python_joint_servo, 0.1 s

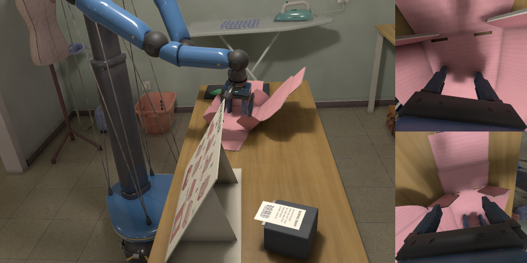R joints -18 50 37 12 -94 -93, 624 4 100, -18 15 -97, -92 -36 12, 94. L joints -8 16 80 4 -96 -79, 531 136 15, 0 -6 -100, 100 4 0, 66. Torso joints 770. Base. Camera 1402 -1095 749, -59 65 -48, 77 63 -10
right.servo_j([-0.307, 0.872, 0.644, 0.204, -1.647, -1.625])
right.gripper.move(0.094)
left.servo_j([-0.141, 0.284, 1.404, 0.064, -1.678, -1.386])
left.gripper.move(0.066)
torso.move(0.770)
base.move(0.000, 0.000, 0.000)

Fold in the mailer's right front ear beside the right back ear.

right.servo_j([-0.309, 0.830, 0.691, 0.203, -1.692, -1.623])
left.servo_j([-0.134, 0.283, 1.362, 0.074, -1.637, -1.400])
torso.move(0.769)
